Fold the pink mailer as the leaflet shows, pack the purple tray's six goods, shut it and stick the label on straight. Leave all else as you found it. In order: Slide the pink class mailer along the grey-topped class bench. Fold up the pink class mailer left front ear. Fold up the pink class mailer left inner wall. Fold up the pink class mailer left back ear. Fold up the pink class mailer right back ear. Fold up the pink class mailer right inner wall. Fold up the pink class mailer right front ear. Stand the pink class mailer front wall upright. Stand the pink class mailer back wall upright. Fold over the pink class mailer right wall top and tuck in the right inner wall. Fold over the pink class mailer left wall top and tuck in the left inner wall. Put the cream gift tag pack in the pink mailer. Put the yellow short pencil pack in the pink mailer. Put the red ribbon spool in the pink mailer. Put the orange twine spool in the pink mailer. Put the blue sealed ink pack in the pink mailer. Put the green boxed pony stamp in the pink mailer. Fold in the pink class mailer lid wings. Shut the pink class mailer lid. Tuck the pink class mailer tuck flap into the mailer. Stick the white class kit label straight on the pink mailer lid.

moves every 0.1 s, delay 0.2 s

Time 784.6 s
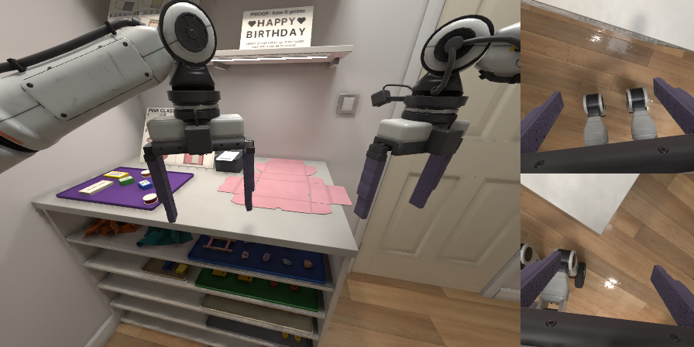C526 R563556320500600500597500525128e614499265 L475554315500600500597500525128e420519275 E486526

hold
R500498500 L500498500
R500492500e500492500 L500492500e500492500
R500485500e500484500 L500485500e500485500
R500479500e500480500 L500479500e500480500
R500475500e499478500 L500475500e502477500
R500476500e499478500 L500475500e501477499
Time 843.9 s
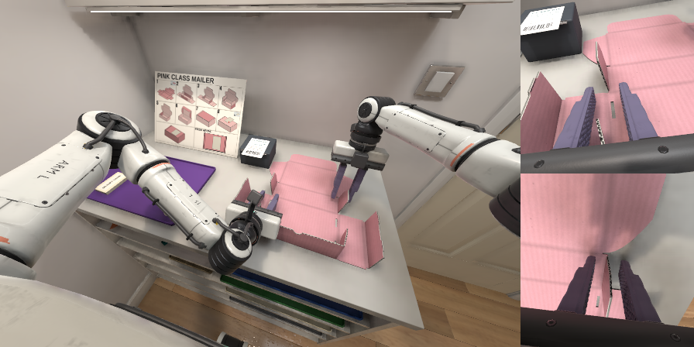C543 R561609337492597479594500466034e583539278 L505607338530544584594499467035e428543317 E517543

R499500502501500500500
R499497500506500498500
R499495499512500495500e535489484
R499493498516500494500e536485481
R499493497516500495500
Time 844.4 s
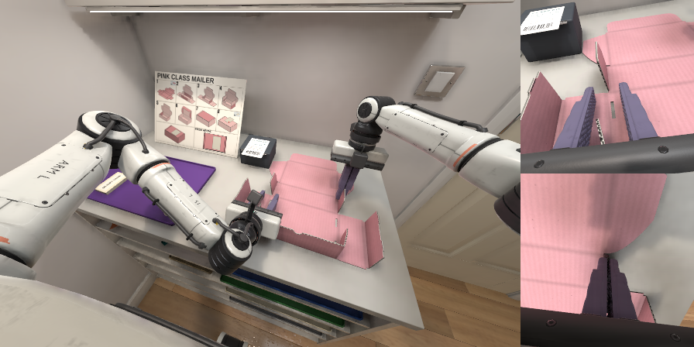C543 R561608337494598483594500466002e586539277 L505607338530544584594499467035e428543316 E517543

R498493496516500495500
R498493496517500494500
R498494495517499494500
R498494495516499494500
R497495494516500494500
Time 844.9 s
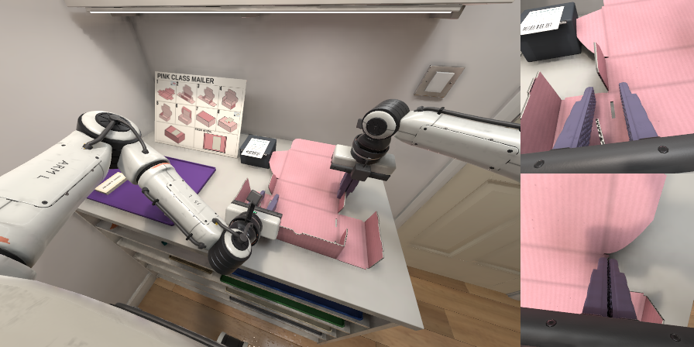C543 R560604335506599515594500466002e603532266 L505608338531544584594499466035e428543316 E517543

R497495494517500494500
R497496494517499494500
R497497493516499494500
R497498493516500495500
R497498493516500494500e501504500
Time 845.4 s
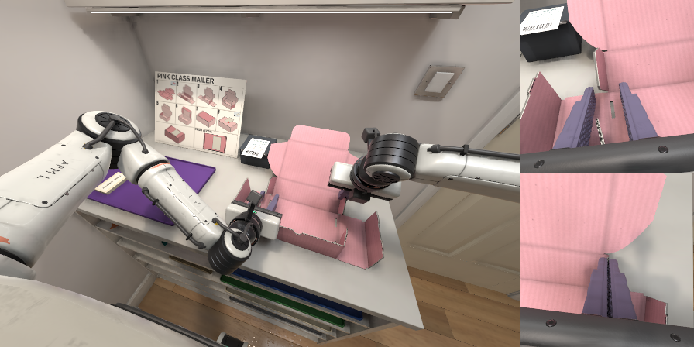C543 R559600332517586548594500467002e610531260 L505608338531544584594499466035e428543317 E517543

R497499492515500494500e498505503
R497500492515500494500e496511505
R497500492516500494500e494514507 L500504503e504506500
R497501492516500494500e491516509 L500503504e504504500
R497502492515500494500e489518510 L500503505e505503500
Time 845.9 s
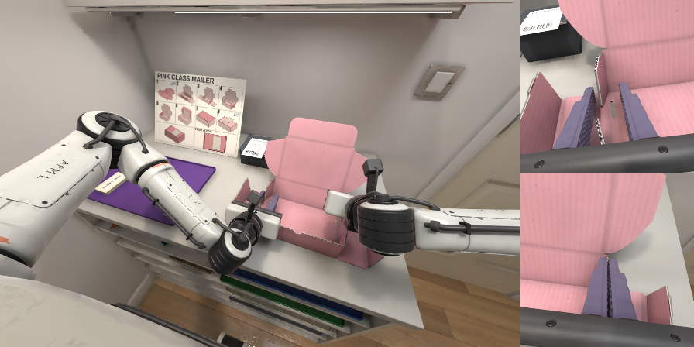C543 R558598328526563573594500467002e610534261 L505607338531544584594499466035e428543317 E517543

R497502492515500494500e486520511 L500503505
R497503492515500494500e484522511 L500503505
R496503493515500494500e485525509 L501503506
R497503495510500496500e491520504
hold
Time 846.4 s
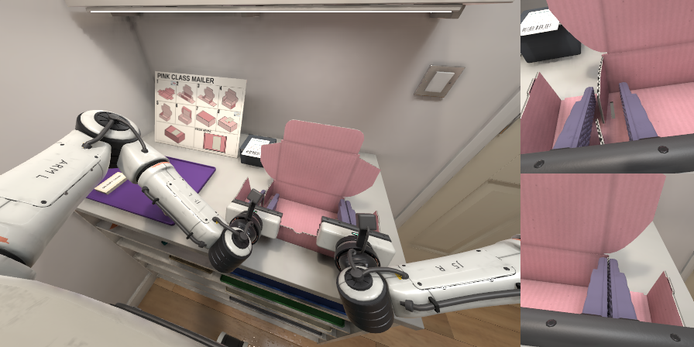C543 R556598323532532589594500467002e603545266 L506607339531544584594499466035e428543317 E517543

hold
R499502500499499500500 L500504504503499501466
L501504504
hold
hold
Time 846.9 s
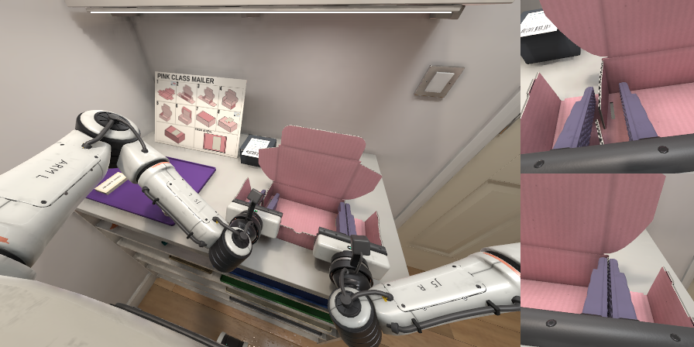C543 R556598321533522592594501466002e601550267 L506607339531544584594499466034e428543317 E517543

L498505504
hold
hold
hold
R500501501500500500500
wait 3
R500501501500500500540
R500501501500500500540
R500501501500500500540
R500501501500500500540
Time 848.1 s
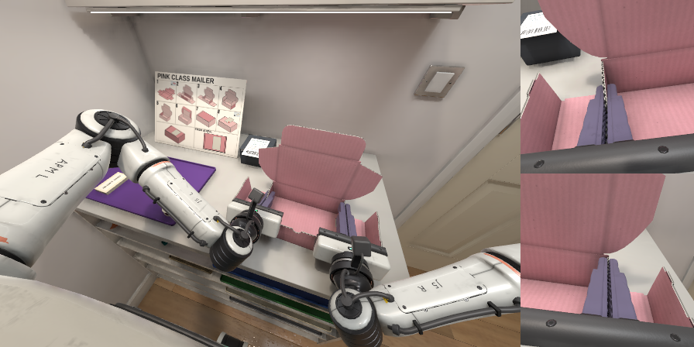C543 R556598321532522592594501466002e601551267 L506607339531544584594500466003e428543317 E517543

R500501501500500499540
R501501501500500499519
hold
hold
R501498501496500501500
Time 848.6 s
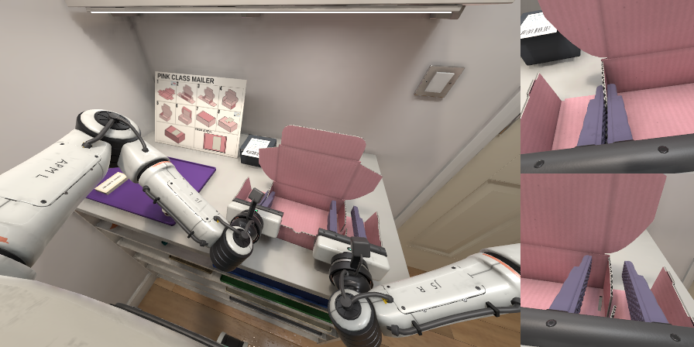C543 R555598321532521592594501467044e601551267 L506607339531544584594500466003e428543317 E517543

R500491500490500503500
R499485499485500505500
R499483498483500506500e515474490
R501485497483500506500e515472489
R503489496484500506500
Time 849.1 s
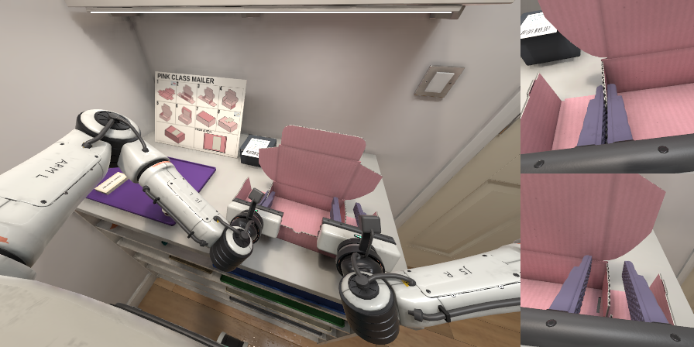C543 R555594321531538587594500467044e605545265 L506607339531544584594500466003e428543317 E517543

R505492495484500506500
R506493495483500506500
R507494495483500506500
R507494494484500506500
R507494493484500506500e508486487
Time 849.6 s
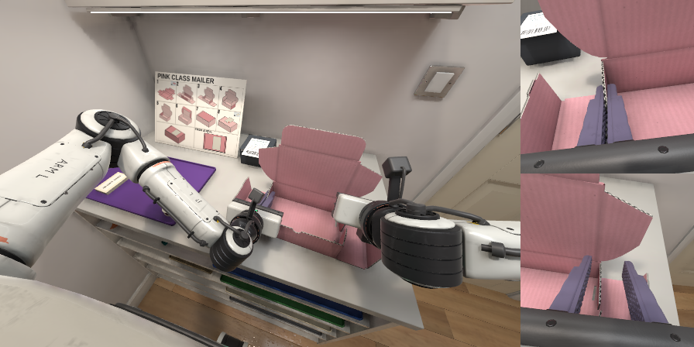C543 R557587318525567570594500467044e613533258 L506607339531544584594500466003e428543317 E517543

R508495493483500506500e509488487
R511497491483500506500e508493487
R516500488483500506500e510495484
R520502484484500506500
R523504482484500507500
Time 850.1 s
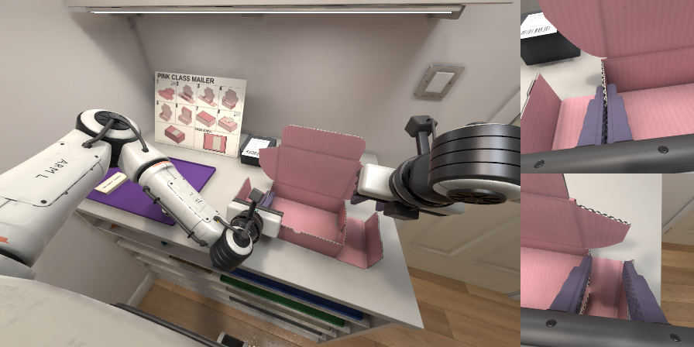C543 R562584313516587546594500467044e618527250 L506607339531544584594500466003e428543317 E517543

R524506481483500506500
R525506481483500506500
R525506480484500506500
R526505480484500505500
R521504484486500504500
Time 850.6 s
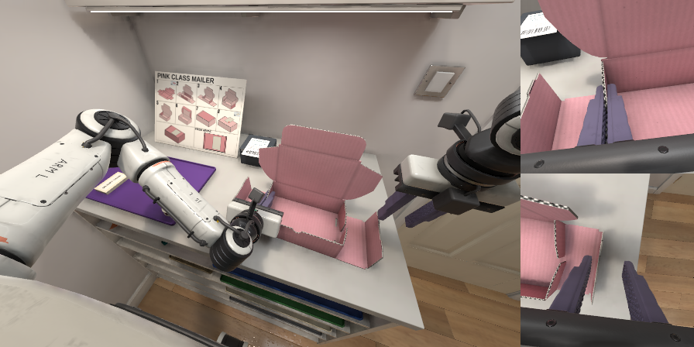C543 R575586302505599516594501467044e625528240 L506607339531544584594500465003e428543317 E517543

R511502492492501502500
hold
hold
R500522500500501500500
R499542500500502500500e502512498
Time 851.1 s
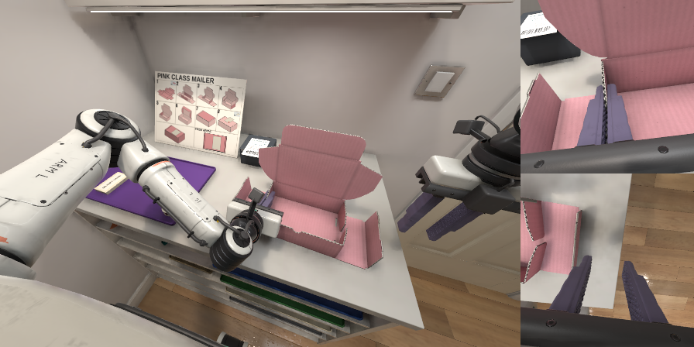C543 R582587297500600500594501467044e626529236 L506607339531544584594500466003e428543317 E517543

R497547500
R495542502
R494534503
R494524504
R492513504
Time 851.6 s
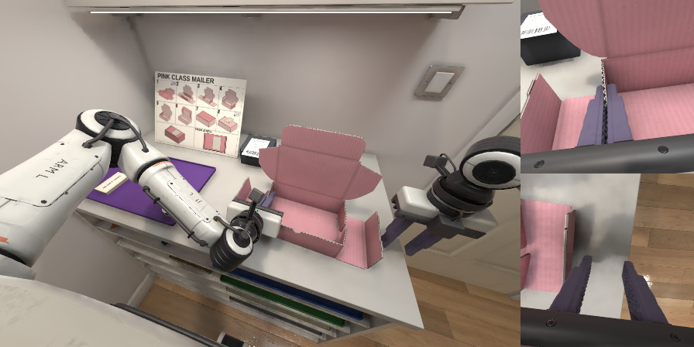C543 R581608297500600500594500465044e626536237 L506607339531544584594500466003e428543317 E517543

R491505504
R490501505 L500505503
R490500505500500501500
R493496503503500507500
R495491502505500514500
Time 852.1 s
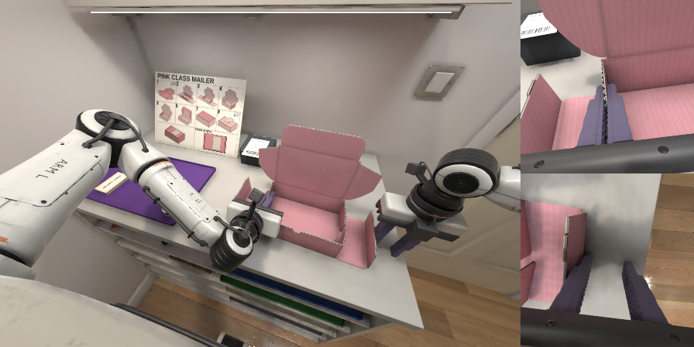C543 R576613299500600500594500465043e624539241 L506607339531544584594500466003e428543317 E517543

R494490502506500517500
R493491503507500517500
R492492504507500517500
R491493504507499518500 L501506503502498501500
R491493504507500518500
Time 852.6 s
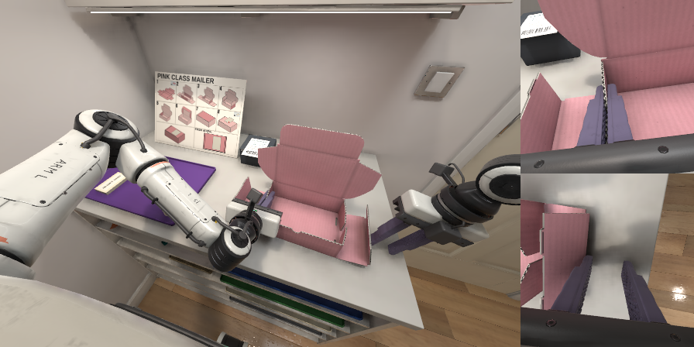C543 R575609299476597509590526466041e629541230 L506607339532543584594499465003e427543317 E517543

R490493504506500517500 L501506503
R488493504506500517500
R487493504507500517500
R488495505507499517500
R487494506506499516500e501502491
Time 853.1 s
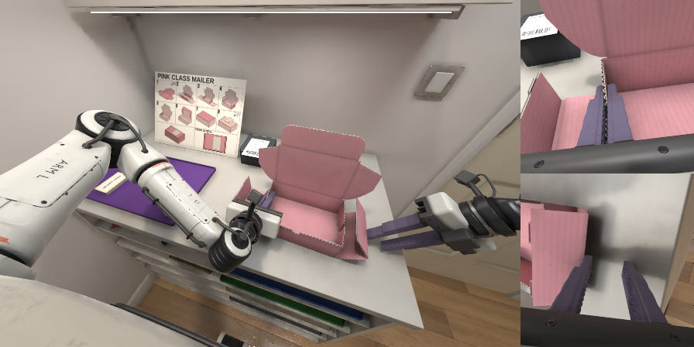C543 R570606301448583520578556470043e632544218 L506607339532543585594500465003e428543317 E517543

R485491507503500510500e500501500
R483488508e499501508
R481486507e499498510
R481486508
R481489508500500499500
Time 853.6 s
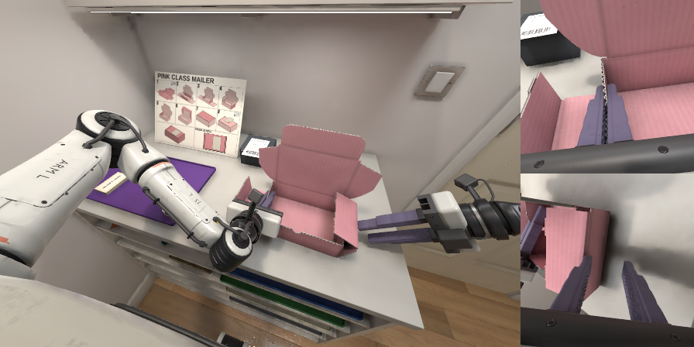C543 R562601304434571525566571475043e632546216 L506607339532543585594499465003e428543317 E517543

R480492508500500498500
R481497509498500495500
R481504509496500491500
R484507507495500488500
R490507505495500486500
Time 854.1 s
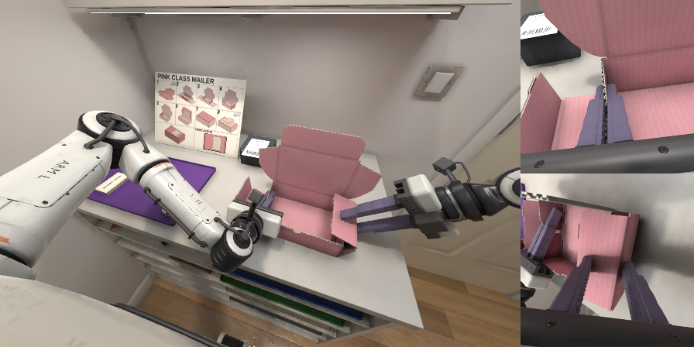C543 R551596308438575523570566474044e630544225 L506607340531543585594499466003e428543317 E517543

R495507503494500485500
R498506502494501484500e487483531
R499506502494501484500
R499506501494500484500
R499508501493500484500
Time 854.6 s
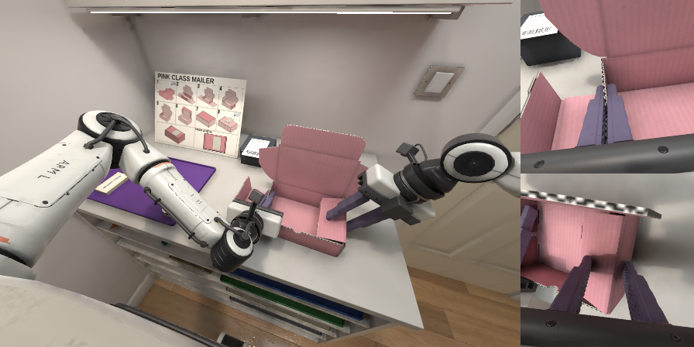C543 R547599309463592514586540468044e624538242 L506607339531543585594499466003e428543317 E517543

R499509501493500485500
R501510501494500485500
R504513500495500485500
R508516498496500490500
R511519496498500495500
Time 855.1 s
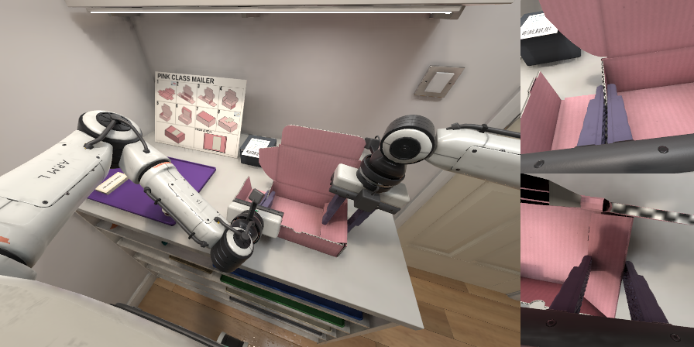C543 R547603309492600503593509465044e612532259 L506607339531543585594499466003e429543317 E517543

R509513497499500498500
hold
hold
hold
R501502501500500500460
R501502501500500500460
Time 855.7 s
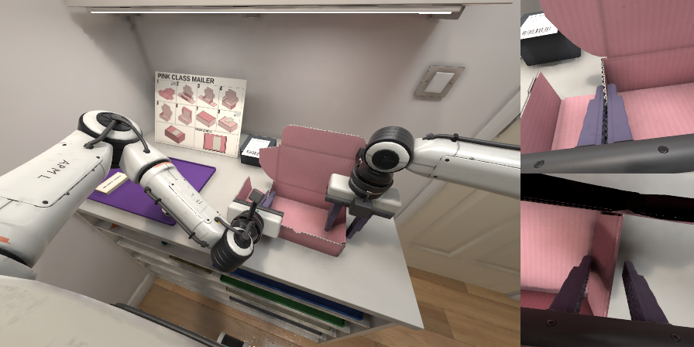C543 R550609308499600500594501465044e609533262 L506607339531543585594499466003e429543317 E517543

R501501500499500499460
hold
R502501500500500500460
R503500500500500500476
hold
L497505503
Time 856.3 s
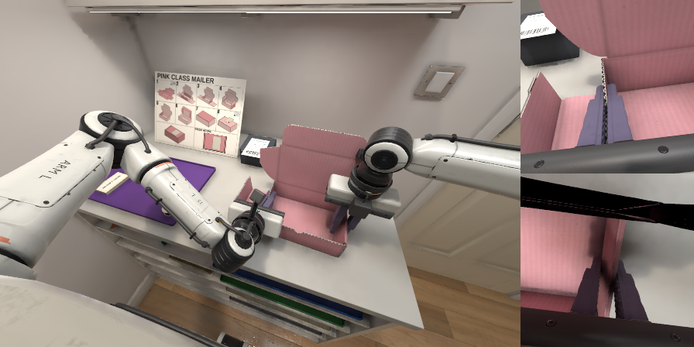C543 R551609308500600500594500465014e609533261 L507607339531543585594499466003e429543317 E517543

R498500501
hold
hold
hold
hold
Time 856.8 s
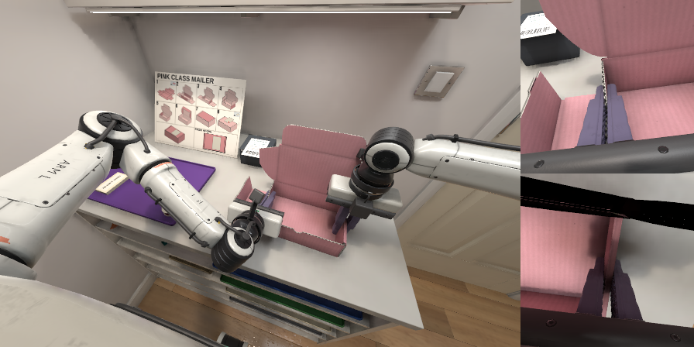C543 R551609308500600500594500465009e609533261 L507607339531543585594499466003e429543317 E517543

hold
hold
hold
L500501501500500500500
hold
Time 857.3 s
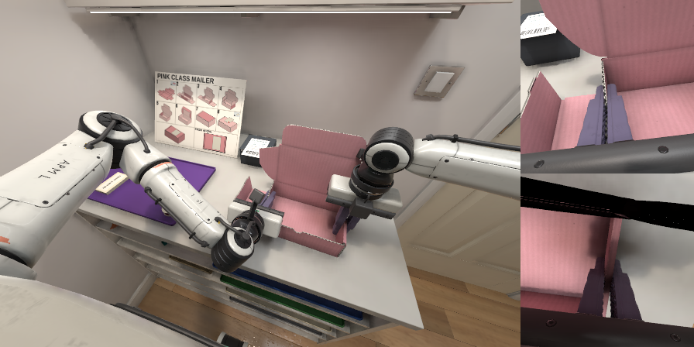C543 R551609308500600500594500465008e609533261 L507607339531543585594499466003e429543317 E517543

hold
hold
L500500500500500500500
hold
hold
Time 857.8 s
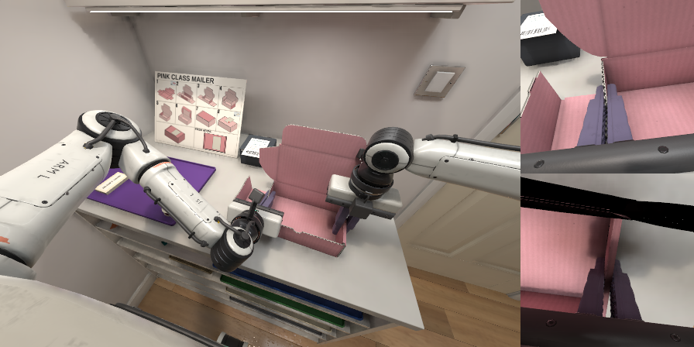C543 R551609308500600500594500465008e609533261 L507607339531543585594499466003e428543316 E517543

hold
hold
L500500500
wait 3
R499500501500500501507 L500500500500500500515
L500500500500500500511
hold
hold
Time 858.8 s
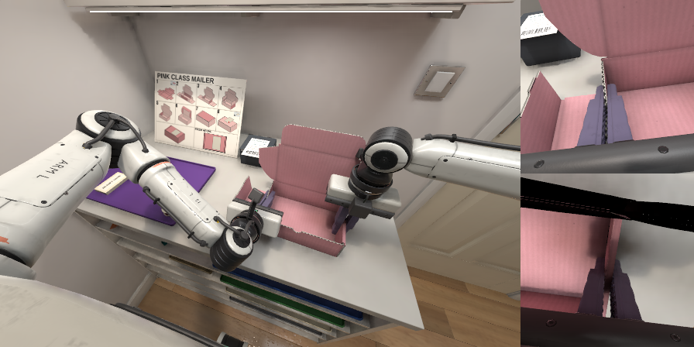C543 R551609308500600500594500465008e609533261 L506607339531543584594499466003e428543316 E517543

hold
hold
L500496500500499501500
L499480499498499502500
Re501500498 L499466497493501503500e488469499
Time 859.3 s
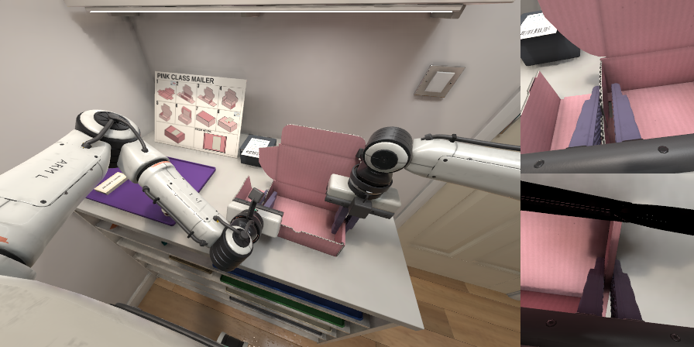C543 R550609308500600500594500465009e609533261 L506607339531544584594499466014e428543316 E517543

L502462494487504506500e482457495
L508466488486508507500e482459493
L517477481491515504500e485473493
L523488477495520502500
L524493475498521501500
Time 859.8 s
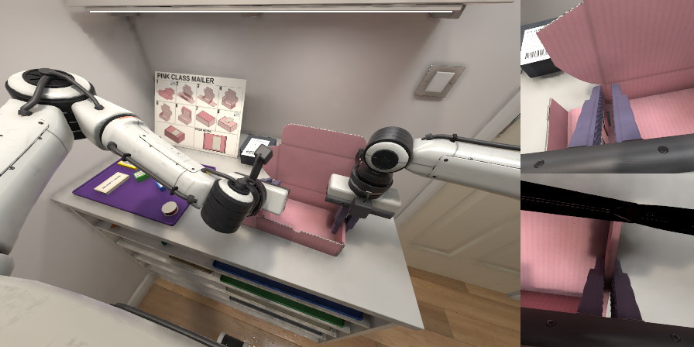C543 R550609308499600500594500465009e609533261 L508591336532559574592501460014e421526314 E517543

L524494475499522501500
L525494473499522500500e493492496
L525496470499522500500
R500499500 L526499465499521500500
L528501460500520499500
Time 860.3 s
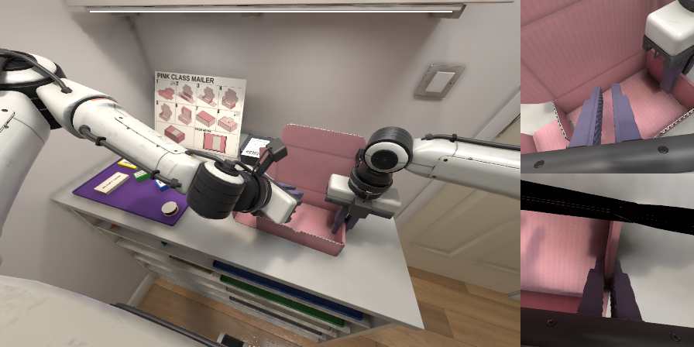C543 R550609308500600500594500465009e609532261 L523586321558564551566500424014e416521312 E517543

L528503457501519498500e518503506
L531504462501517497500e523506507
L538505476501511495500e532515508
L538506488502505494500e533520508
L522504495e517513505
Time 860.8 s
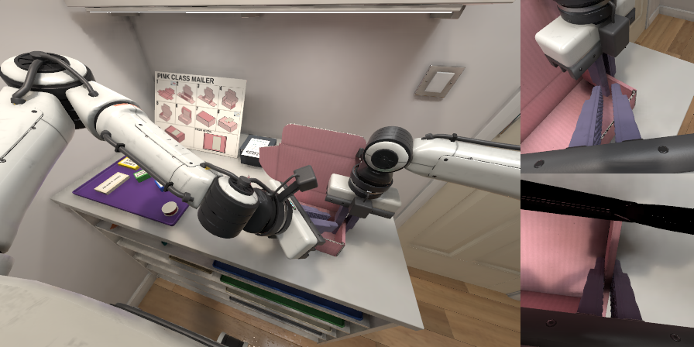C543 R551609308500600500594500465009e609533261 L539587300574561528536500407014e425522314 E517543

hold
hold
hold
hold
L500500500500500500500
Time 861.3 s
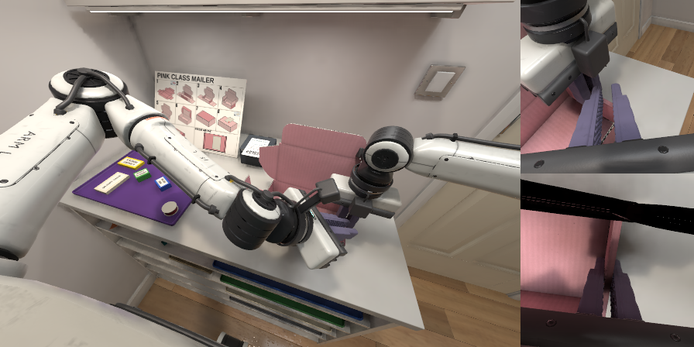C543 R550609308500600500594500465009e609533261 L547588298577557527533500406014e434527316 E517543

R500500499
R500499499
hold
hold
L500504501500500500486
L500508500
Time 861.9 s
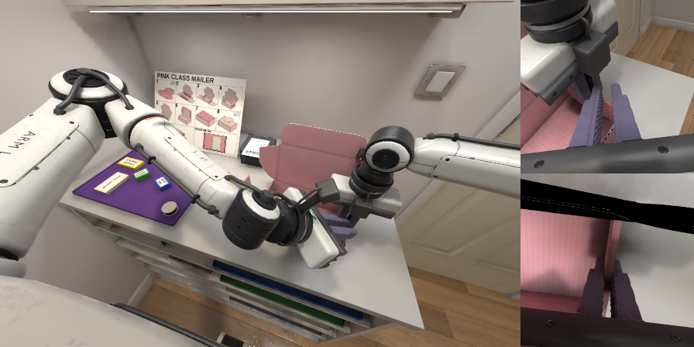C543 R550609308500600500594500465009e609532261 L547588298577557527533500406014e434527316 E517543

L500509500
L500509501
L499511501
L498513500
L497517501
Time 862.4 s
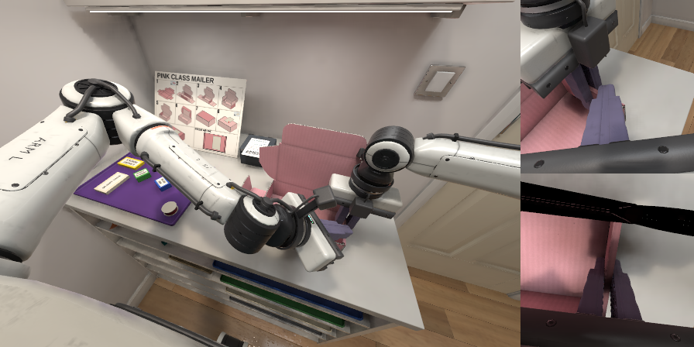C543 R551609308500600500594500465009e609532261 L547592299577557527533500406000e434530317 E517543

L496521501
R499499500500501500507 L496525501
L495528501e503508501
L495529501
hold
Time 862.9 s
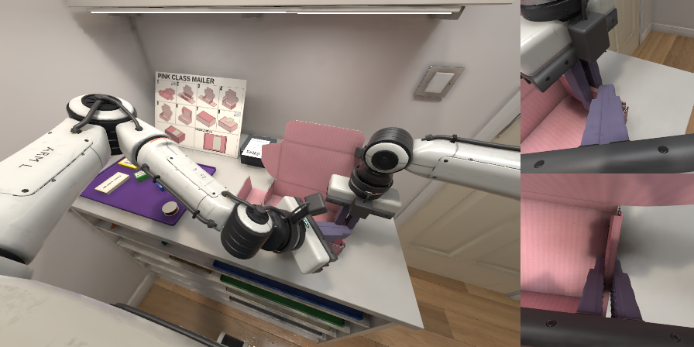C543 R551609308500600500594500465009e609533262 L548593299580553528532501405000e432536317 E517543

L496528501
hold
hold
hold
hold
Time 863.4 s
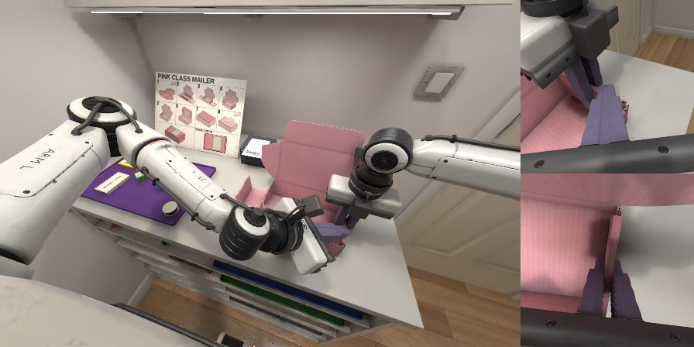C543 R551609308500600500594500465009e609533262 L547594299581551528532501405000e431537317 E517543

hold
hold
hold
hold
L497528501
